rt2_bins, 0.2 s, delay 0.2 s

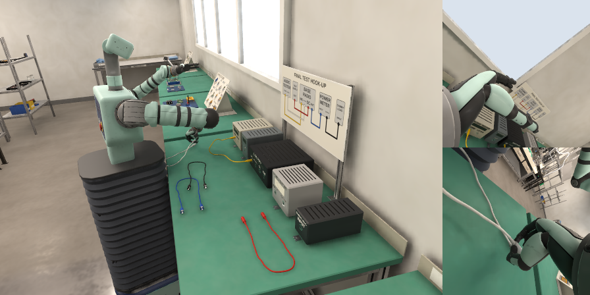R 395 90 889, 23 17 -96, -53 85 2, 1, tips 15 29 90, 15 48 92, 5 37 54. L 468 196 1311, -2 -98 18, -100 2 3, 81, tips 13 10 103, 18 -89 104, 3 -89 105. Base. Camera -134 -1375 1553, 40 82 -42, 88 -46 -7

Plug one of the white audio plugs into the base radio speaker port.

0 128 94 143 129 128 110 255 128 130 127 128 126 127 128 128 128 128 128 128 128 128 128 0 128 128 128 128 128 128 128 128 128 128 128 128
